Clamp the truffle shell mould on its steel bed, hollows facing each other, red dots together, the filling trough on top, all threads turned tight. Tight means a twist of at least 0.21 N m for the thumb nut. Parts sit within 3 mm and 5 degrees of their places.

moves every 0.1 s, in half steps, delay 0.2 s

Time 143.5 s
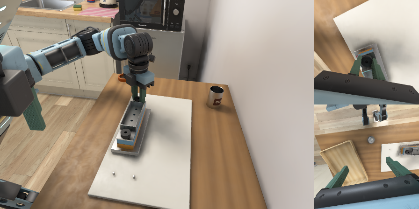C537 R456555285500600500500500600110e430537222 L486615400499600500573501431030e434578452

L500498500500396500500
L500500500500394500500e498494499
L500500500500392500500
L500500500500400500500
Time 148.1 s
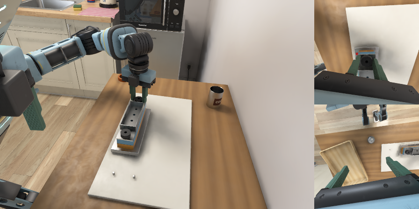C537 R456555285500600500500500600110e430537222 L486615400499600501591501459036e434577452

L500446500500500500540
L498422499500500500540e501456488
L486412498500500500540e493440490
L476410497500500500540e493448490
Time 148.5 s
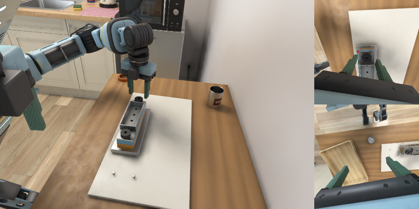C537 R456555285500600500500500600110e430537222 L487603400499600500591501459067e434572451

L471422498500500500528e491464493
L472436496
L478454496
L486472498
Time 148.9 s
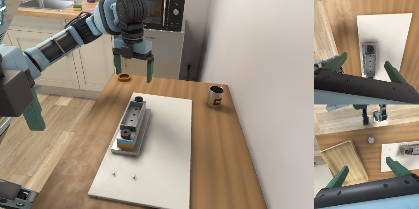C537 R456555285500600500500500600110e430537222 L482588400499600500591501459109e432564449

L494488500
hold
hold
hold
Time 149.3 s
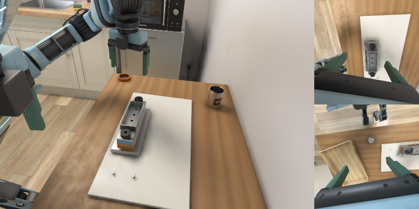C537 R456555285500600500500500600110e430537222 L479582399499600500591501459109e432561449

hold
hold
hold
hold
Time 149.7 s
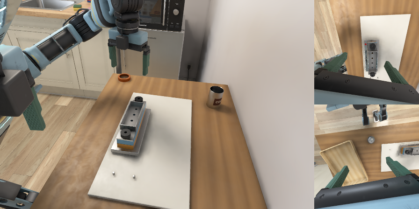C537 R456555285500600500500500600110e430537222 L479582399499600500591501459109e432561449

hold
hold
hold
hold
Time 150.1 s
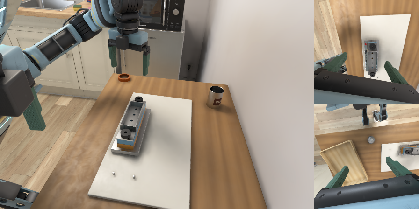C537 R456555285500600500500500600110e430537222 L479582399499600500591501459109e432561449

done
